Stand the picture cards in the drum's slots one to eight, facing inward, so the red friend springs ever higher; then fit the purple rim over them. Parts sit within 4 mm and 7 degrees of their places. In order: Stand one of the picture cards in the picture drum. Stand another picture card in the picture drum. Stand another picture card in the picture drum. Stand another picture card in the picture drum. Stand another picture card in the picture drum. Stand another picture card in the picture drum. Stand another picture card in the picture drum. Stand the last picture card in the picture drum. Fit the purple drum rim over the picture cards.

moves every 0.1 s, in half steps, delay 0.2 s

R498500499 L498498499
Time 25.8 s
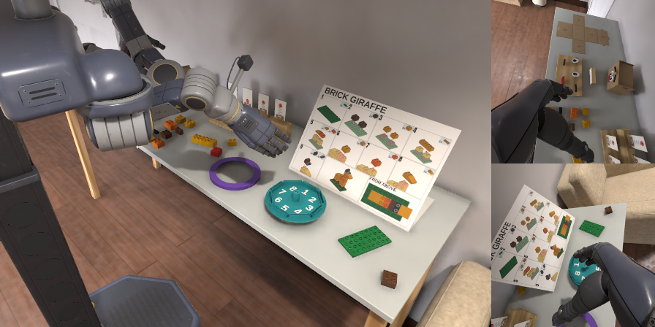C535 R517609442531553579572540444096t515488623i521606624m504606625r487607622l472604602e419606450 L422594543559569543580459456096t515512623i521394624m504394625r487393622l472396602e454585454

hold
R499500502500496500500
R500502507498490499500
R503506514498482496500
R504508519499476494500
R504510524497470493500 L499500497
R503510525496462491500
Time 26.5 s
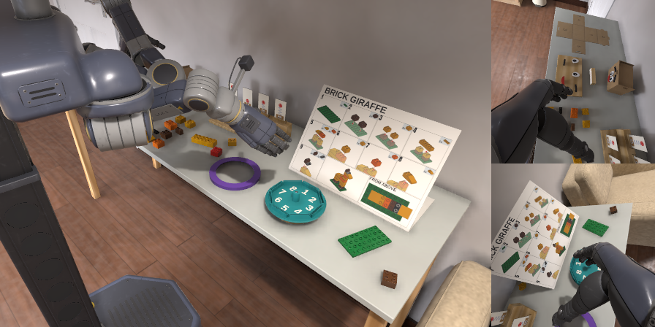C535 R517610445524554581578539451096t515488623i521606624m504606625r487607622l472604602e423607450 L422594543559569543580459456096t515512623i521394624m504394625r487393622l472396602e454585454

R502510523497458486500
R504510517498454480500
R517510499493456474500e566528497
R541514465484468466500e579520498
R561518430475482461500e588514496
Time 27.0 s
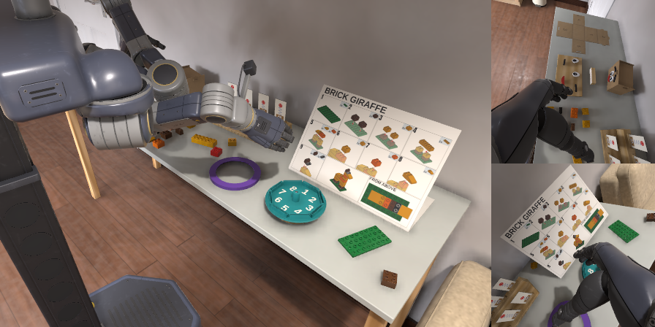C535 R518613451500555583595526483096t515488623i521606624m504606625r487607622l472604602e437613450 L422594543559569543580459456096t515512623i521394624m504394625r487393622l472396602e454585454

R569522409470490462500e592510492
R567524398467494463500e592508485
R560524389465496462500e587508479
R552522387464496463500e582508471
R543520387464498468500e575508467
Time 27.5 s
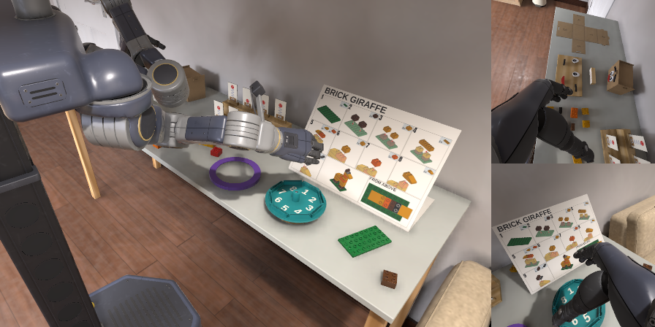C535 R535620429511573567599489496096t515488623i521606624m504606625r487607622l472604602e461616447 L422594543559569543580459456096t515512623i521394624m504394625r487393622l472396602e454585454

R533520391464500470500e565508465
R524518397467500474500e557508465
R519514406469500478500e550506465
R512512418473502483500e541504469
R507510433478502486500e529504476
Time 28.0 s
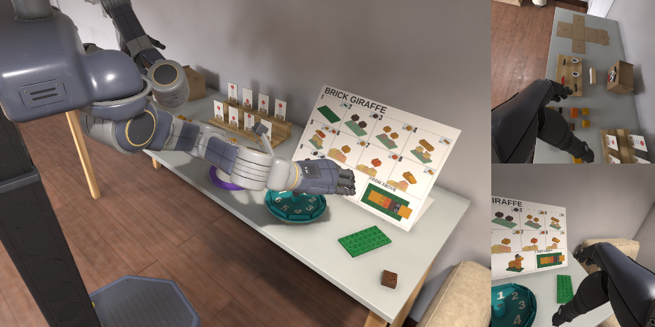C535 R546626399532585541593463506096t515488623i521606624m504606625r487607622l472604602e479618437 L422594543559569543580459456096t515512623i521394624m504394625r487393622l472396602e454585454

R503506450483502489500e519504481
R500502467488502493500e512502489
R498500485e505500496
hold
hold
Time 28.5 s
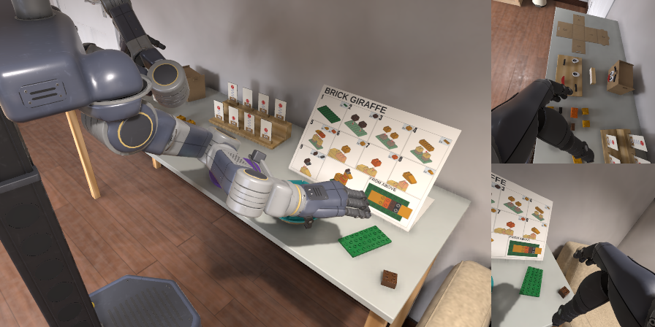C535 R549628384541587527588455511096t515488623i521606624m504606625r487607622l472604602e485619432 L422594543559569543580459456096t515512623i521394624m504394625r487393622l472396602e454585454

hold
hold
hold
R496498500
R496496500
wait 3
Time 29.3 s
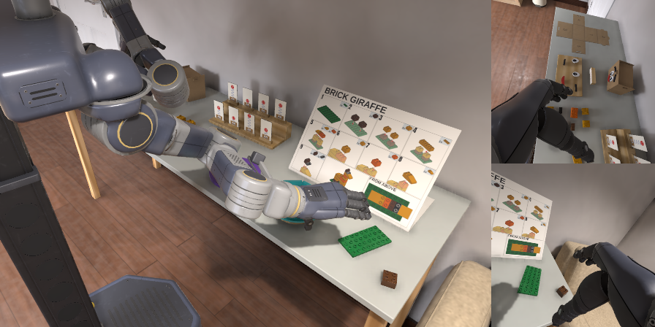C535 R548628384541587527588455511096t515488623i521606624m504606625r487607622l472604602e485619432 L422594543559569543580459456096t515512623i521394624m504394625r487393622l472396602e454585453

Re492512495
Re477538481
Re462556467
Re457560459
Re458556455
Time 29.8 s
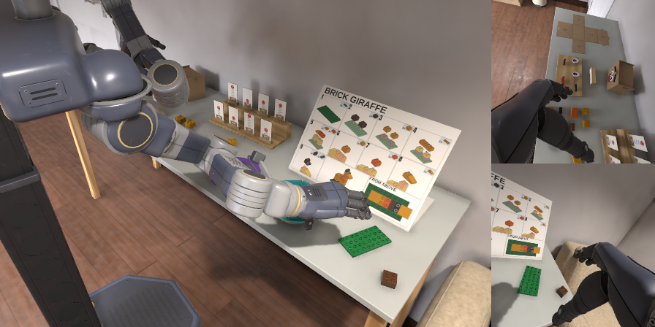C535 R548628384541587526589455511096t515488623i521606624m504606625r487607622l472604602e481626428 L423594543559569543580459456096t515512623i521394624m504394625r487393622l472396602e454585454

Re458552450
Re459548448
Re460542447
Re463536446
Re468528454
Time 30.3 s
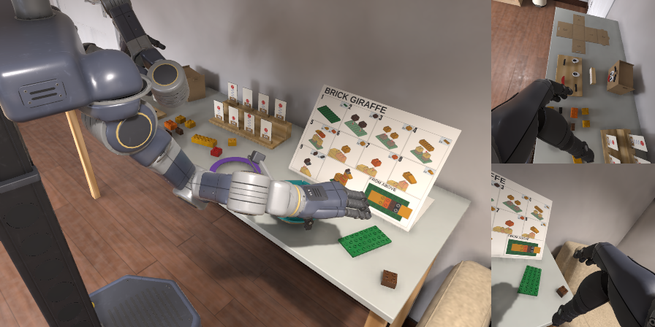C535 R548628384541587526589455511096t515488623i521606624m504606625r487607622l472604602e470640415 L422594543559569543580459456096t515512623i521394624m504394625r487393622l472396602e454585454

hold
hold
hold
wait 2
Li501500500m501500500r500516501l500505502
Li502500500r500543492l502529507
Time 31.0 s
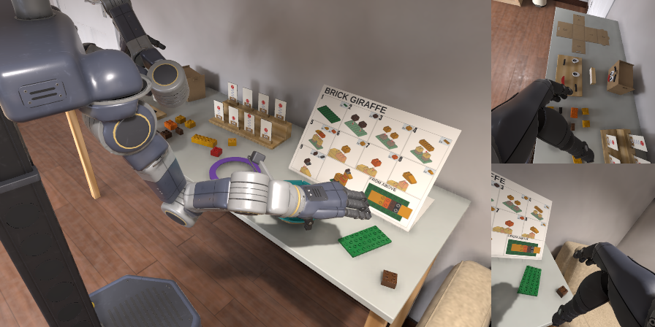C535 R549628384541587527588455511096t515488623i521606624m504606625r487607622l472604602e466643409 L423594543559569543580459456096t515512623i521394624m504394625r487393622l472396602e454585454

Lm502500500r502562465l506558491
Lr503548448l507559463
Li501500500l505533455
Lr501504480l501507466
Ll500500489
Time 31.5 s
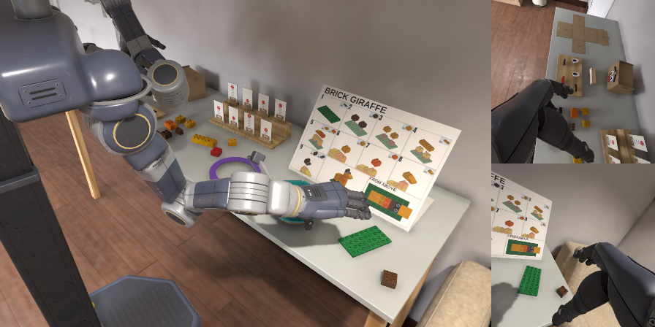C535 R549628384541587527588455511096t515488623i521606624m504606625r487607622l472604602e466643409 L422594543559569543580459456096t515512623i523394624m506394625r490459580l479461583e454585453

L497500501t500498501i500504501m500502500r500500495l500500495
L507504504502506501500t500490501i500514501m500511500
L520510510505514503500t500489501i500514501m500512500
L533518516506522506500t500486501i500511500m500512500
L544522520509530508500t500488500i500510500m500512500
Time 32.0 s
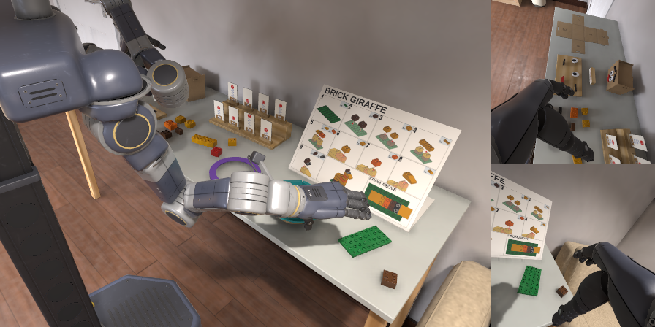C535 R548628384541587527588455511096t515488623i521606624m504606625r487607622l472604602e466643409 L424594544560569541579460453089t515506624i524404626m506400625r490460566l478461560e454587453

L552524523511534509500t500488500i500511500m500512500
L553526524511536509500t500488500i500511500m500512500
L553528524509536508500t500489500i500511500m500512500
L553526524511536509500t500490500i500512500m500512500e496520507
L553526524511536509500t500491500i500513500m500512500
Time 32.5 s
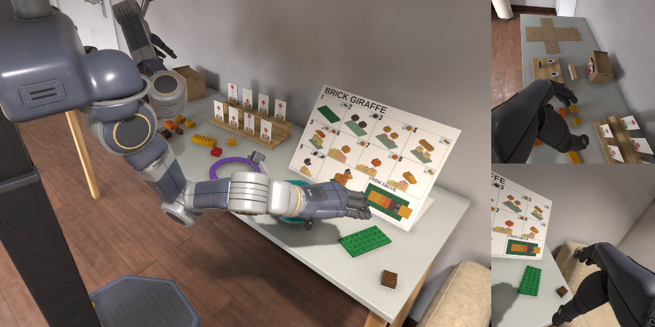C535 R549628384541587527588455511096t515488623i521606624m504606625r487607622l472604602e466643409 L438601549564571529564471429052t515488625i524421626m506419625r490460566l478461560e452594453

L555526525511536509500t500491500i500506500m500511500
L554526527511536509500t500490500i500505500m500505500
L555526525511536509500t500498499i500504499m500502499
L553526524511534509500t501487496i499509497m500507497r500499498l501499498
L555526525511534509500t500498500i500501500m500501500r500499500l501500500
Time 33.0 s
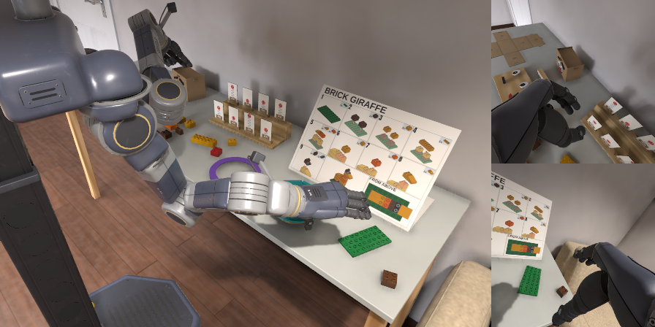C535 R549628384541587527588455511096t515488623i521606624m504606625r487607622l472604602e466643409 L453609555565575513538484409024t515473625i524434626m506434625r490460566l478461560e451600458

L555526525509536508500t501489498i500504499m500505499r500499499l500500499
L556526523509536508500t501484495i499507498m500507498r500500497l500500498e499512532
L556524523512536507500t499503501i500497501m500498501r500500501l500500501e497510531
L556524523512536507500e496512533
L555526525511534509500r500500502l500500502e495510537
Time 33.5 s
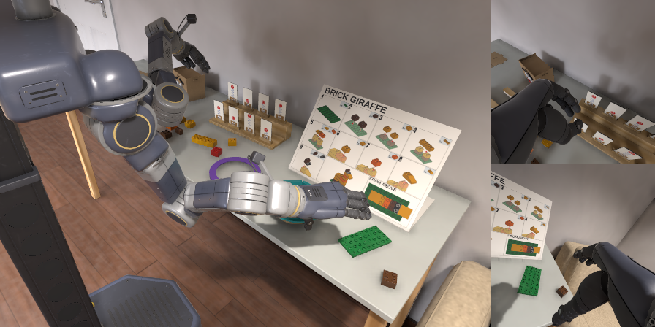C535 R548628384541587527588455511096t515488623i521606624m504606625r487607622l472604602e466643409 L470617561560580499506495400000t516458621i523444623m506442623r490459564l479461558e450605466

L555526525511534509500r500500501
L556524523511536509500
L556524523511536509500
L556526523511536509500
L557526522512534507500
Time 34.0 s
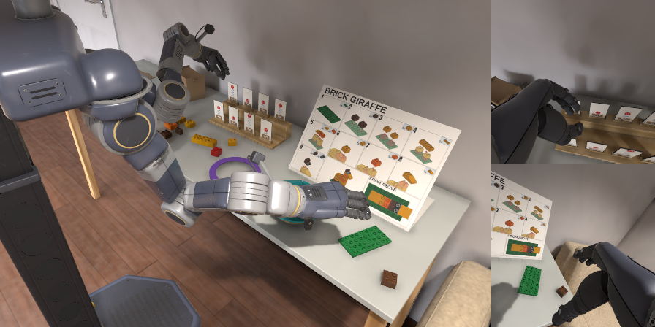C535 R548628384541587527588455511096t515488623i521606624m504606625r487607622l472604602e466643409 L485624568550586488472503404019t515470624i523436626m506436625r490460566l479461560e449607478

L557524522512534507500
L554522522509532508500
L545516519508528505500
L532512513507520504500e498484534
L516506508505510503500e500488519
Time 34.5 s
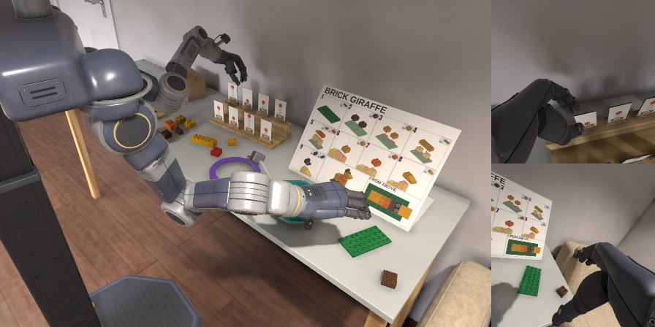C535 R548628384541587527588455511096t515488623i521606624m504606625r487607622l472604602e466643409 L500631574538591482442508419019t515470624i523436626m506436625r490460566l479461560e447605491

L503498502503504499500e500494507
L498498499
hold
R497500501
Le491514506
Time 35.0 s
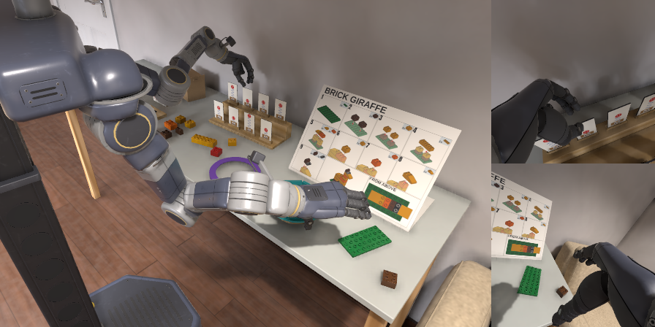C535 R548628384541587527588455511096t515488623i521606624m504606625r487607622l472604602e466643409 L504633575535592482436509423019t515470624i523436626m506436625r490460566l479461560e447603493

Le479532515
L496498500e473538521
Le471536524
Le468534525
Le467530526
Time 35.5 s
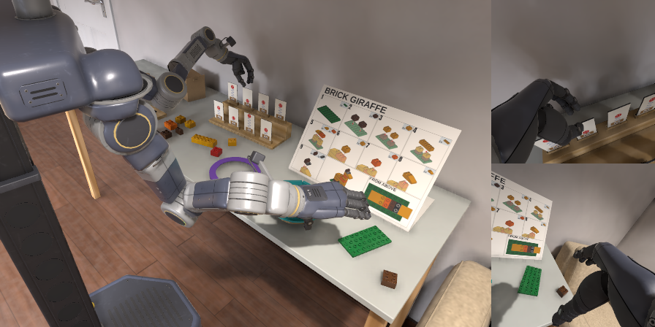C535 R548628384541587527588455511096t515488623i521606624m504606625r487607622l472604602e465643409 L504633575535592482436509423019t515470624i523436626m506436625r490460566l479461560e442611496

Le467528526
Le469524527
Le467520529
Le465516530
Le465514530
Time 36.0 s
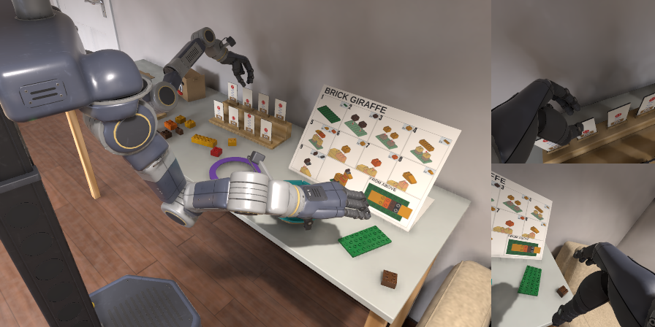C535 R548628384541587527588455511096t515488623i521606624m504606625r487607622l472604602e466643409 L504633575535592482436509423019t515470624i523436626m506436625r490460566l479461560e433618503

Le466510531
Le471508527
hold
hold
L499498497500500500500
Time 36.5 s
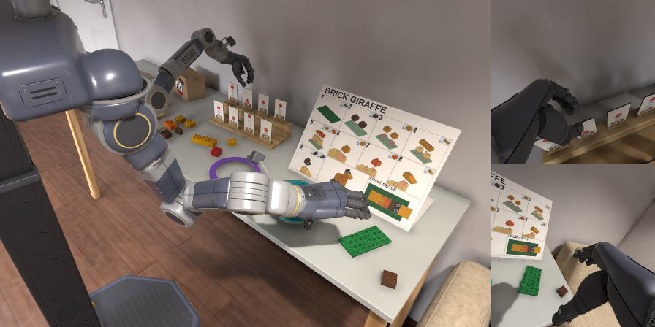C535 R548628384541587527588455511096t515488623i521606624m504606625r487607622l472604602e465643409 L504633575535592482436509423019t515470624i523436626m506436625r490460566l479461560e425622509

hold
L498498499
L498504499t500495500i500506500m500505500
L499522497
L500536496t500495500i500507500m500505500
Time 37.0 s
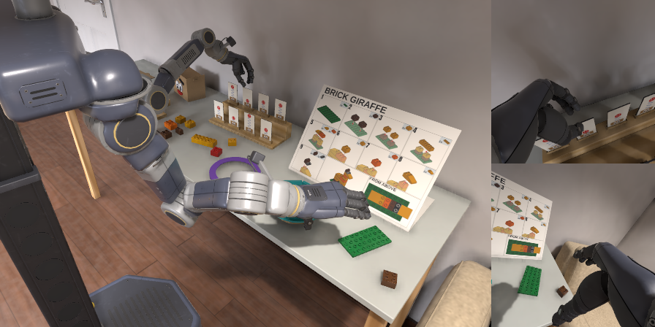C535 R548628384541587527588455511096t515488623i521606624m504606625r487607622l472604602e465643409 L504633575535592482436509423018t515470624i523437626m506436625r490460566l479461560e425622509

L501538498t500496500i500507500m500505500
L500528500t500496500i500506500m500505500
L498516499t500496500i500506499m500505500
L497508498t500496500m500505500
Lt500499499m500501499
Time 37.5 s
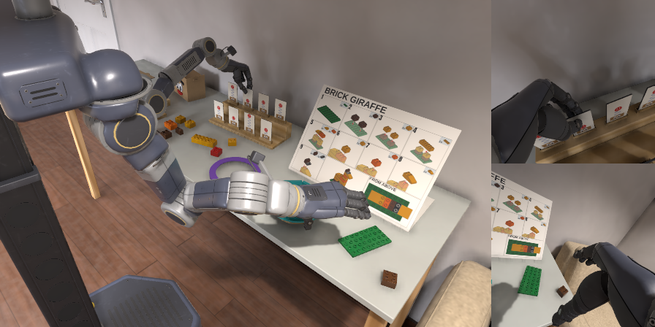C535 R548628384541587527588455511096t515488623i521606624m504606625r487607622l472604602e465643409 L504641575535592481436509423002t515463624i524447626m506445625r490460566l479461560e423624508

Lt501492497i499505498m500502498r500500498l500500499
Lt502486495i498508497m500505497r500500497l501500497
Lt502483494i498509497m500506497
Lr500500497l501499497
Li497510496m499506497r500500497l501500497
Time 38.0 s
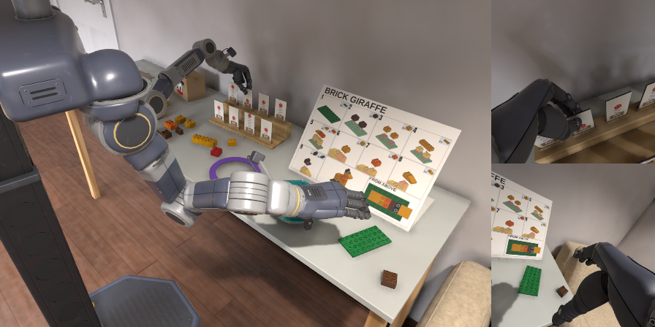C535 R548628384541587527588455511096t515488623i521606624m504606625r487607622l472604602e465643409 L504642575535592482436509423000t515461624i524448626m506448624r490460564l479461557e423624507

L498500499
L498500499500502500500r500500497l500500498
hold
L497500498r500500497l500500498
hold
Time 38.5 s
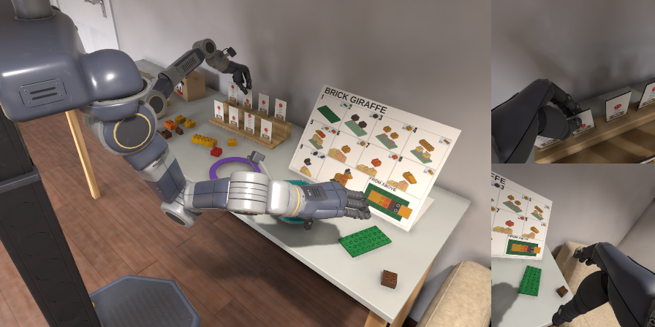C535 R548628384541587527588455511096t515488623i521606624m504606625r487607622l472604602e465643409 L504642575535592481436509424000t515461624i524449626m506448624r491460560l479460554e423624508

Lr499499498l500499498
hold
L498498499
L498480499r500499499l500499499
L497456501
L498424499
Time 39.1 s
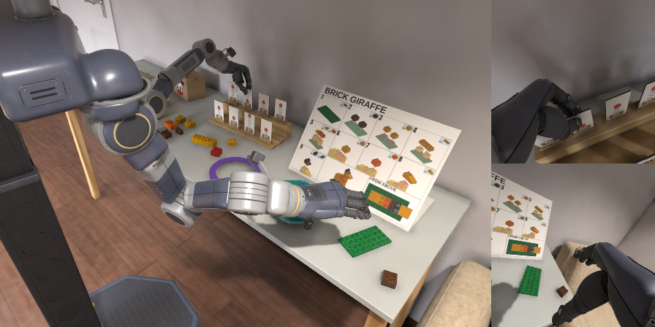C535 R548628384541587527588455511096t515488623i521606624m504606625r487607622l472604602e465643409 L504642574535592481436509424000t515461624i524449626m506448624r490459557l479459552e423624508

L499402497r500498499l500499500
L505398482
L512408463
L525440433498500499500
L533474410498502499500
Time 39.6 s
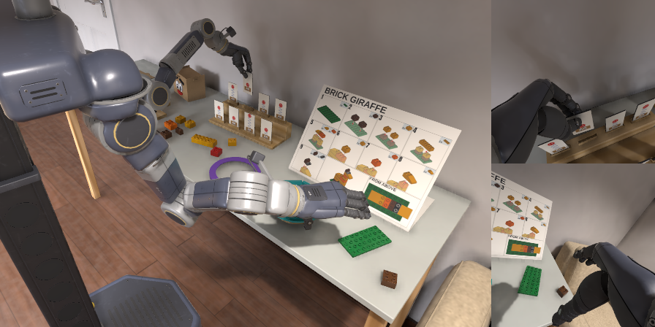C535 R548628384541587527588455511096t515488623i521606624m504606625r487607622l472604602e465643409 L505620572535592481436509424000t515461624i524449626m506448624r490457556l478458551e429616511

L539496397498502499500
L540500395498502499500
L540500395497502498500
L540498395
L538498394498502499500
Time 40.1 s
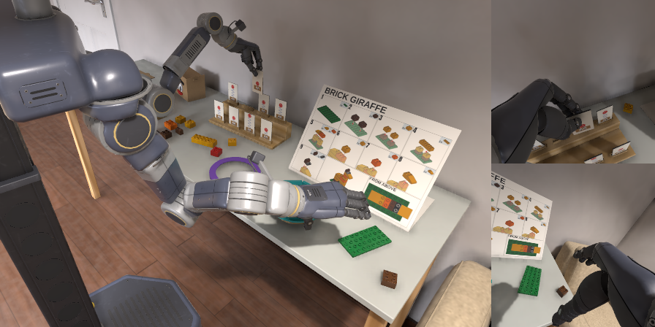C535 R548628384541587527588455511096t515488623i521606624m504606625r487607622l472604602e465643409 L515614547536591480435509424000t515461624i524449626m506448624r490457556l478458551e433621499

L537500396498502499500
L539500397496502500500
L539498397
L539498397498502499500
L539500397
